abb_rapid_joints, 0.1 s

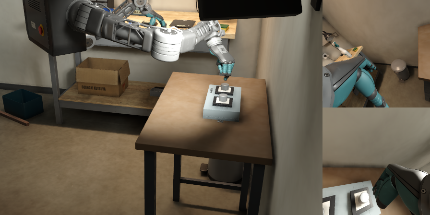R joints 67 68 -71 100 48 -107 116, 515 -493 163, 0 0 -100, 0 -100 0, 0, tips 22 46 81, 17 49 125, 6 43 75, -10 40 68. L joints 39 15 -20 98 15 -94 21, 632 188 187, 0 0 -100, -100 0 0, 96, tips 15 12 123, 21 -106 124, 4 -106 125, -13 -107 122. Torso joints 381. Base. Camera -580 -1599 740, 52 74 -42, 82 -57 1
T_ROB_R: MoveAbsJ [67.2,68.1,-70.9,99.7,48.2,-107.1,115.5], vmax, fine, tool0;
T_ROB_R: g_MoveTo 0.0;
T_ROB_R: Set_thumb [22.3,45.9,81.0];
T_ROB_R: Set_index [17.0,49.1,124.8];
T_ROB_R: Set_middle [5.9,43.4,74.6];
T_ROB_R: Set_ring [-10.0,39.7,67.8];
T_ROB_L: MoveAbsJ [38.6,15.1,-19.8,98.0,14.7,-94.2,21.1], vmax, fine, tool0;
T_ROB_L: g_MoveTo 96.0;
T_ROB_L: Set_thumb [15.0,12.0,123.1];
T_ROB_L: Set_index [21.1,-105.7,124.2];
T_ROB_L: Set_middle [4.0,-106.2,125.3];
T_ROB_L: Set_ring [-12.6,-106.9,121.5];
Set_torso [381.2];
Set_base [0.0,0.0,0.0];

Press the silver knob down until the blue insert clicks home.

T_ROB_R: MoveAbsJ [67.4,68.0,-73.8,99.2,48.3,-104.8,117.1], vmax, fine, tool0;
T_ROB_R: Set_thumb [20.5,44.0,79.8];
T_ROB_R: Set_index [17.1,46.8,124.2];
T_ROB_R: Set_middle [5.8,43.3,74.4];
T_ROB_R: Set_ring [-10.0,39.9,66.2];
Set_base [-0.1,0.1,0.0];
